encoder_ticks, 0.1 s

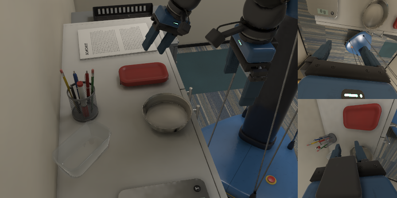R joints 5 -20 120 -20 -80 121, 374 -317 177, 30 -37 -88, -74 49 -46, 45. L joints -29 21 95 2 -114 162, 491 -17 267, 1 -4 -100, -74 -67 2, 94. Torso joints 845. Camera 1016 107 707, -59 -41 -70, -57 82 1
2106,1817,3414,1819,1141,3421,45,1721,2287,3129,2069,748,3891,94,845

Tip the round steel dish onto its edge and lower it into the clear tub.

1919,1780,3378,1691,1178,3508,38,1721,2287,3128,2070,749,3891,94,845
